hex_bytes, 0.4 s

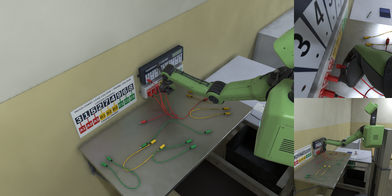R 6 962 1174, -59 81 5, 69 47 54, 1, tips 17 35 106, 18 57 107, 7 46 62, -11 44 55. Base. Camera 1030, -5 65 76, 100 8 0

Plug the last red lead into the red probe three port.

8267F78148147F881EFFF800800800800800800800800800800800800800800800
